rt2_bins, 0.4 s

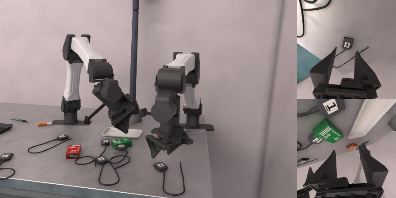R 289 3 73, -37 59 -72, -93 -28 24, 68. L 479 151 57, 1 0 -100, -56 83 -1, 56. Camera 1211 153 411, -97 -6 -24, -6 100 1

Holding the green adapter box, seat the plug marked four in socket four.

0 138 139 120 169 91 175 25 128 128 128 128 128 128 65
